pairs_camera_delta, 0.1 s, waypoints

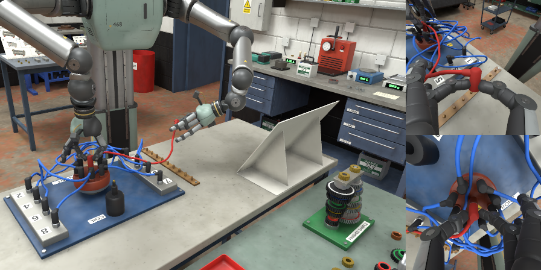R -363 69 1089, -6 88 47, -100 -6 -1, 14, tips 0 -16 144, 23 78 145, 0 15 146, -23 79 145. L -92 -34 1267, -90 39 20, 3 -40 92, 9, tips 0 16 129, 23 -80 145, 0 -11 131, -23 -80 144. Base. Camera 672, 6 -91 -41

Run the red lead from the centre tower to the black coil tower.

R: position x=+0 y=+1 z=+0 grip=-2 thumb thumb_x=+0 thumb_y=+0 thumb_z=+0 index index_x=+0 index_y=+1 index_z=+0 middle middle_x=+0 middle_y=-1 middle_z=-1 ring ring_x=+0 ring_y=-1 ring_z=+0 | L: position x=+0 y=+0 z=+0 grip=-9 thumb thumb_x=+0 thumb_y=-10 thumb_z=-5 index index_x=+0 index_y=+0 index_z=+0 middle middle_x=+0 middle_y=+17 middle_z=-10 ring ring_x=+0 ring_y=+0 ring_z=+0 | base forward=-1 left=+0 turn_left=+0.0
